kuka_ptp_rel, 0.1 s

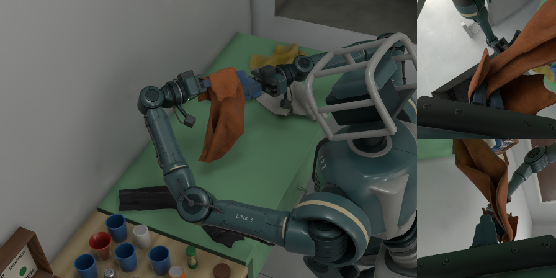R joints 67 80 -63 132 152 -7 130, 431 -132 1016, 53 85 5, -84 51 22, 0. L joints 88 10 -56 58 150 -86 163, 453 -73 1104, -57 -82 -10, 62 -34 -71, 4. Torso joints 221. Base. Camera -221 1115 2174, 38 -62 -68, -89 -46 -8

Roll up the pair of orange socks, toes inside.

L: PTP_REL {A1 -0.09, A2 -0.05, A3 0.02, A4 1.50, A5 -0.17, A6 1.31, A7 0.71}
L: GRIP(0.0)
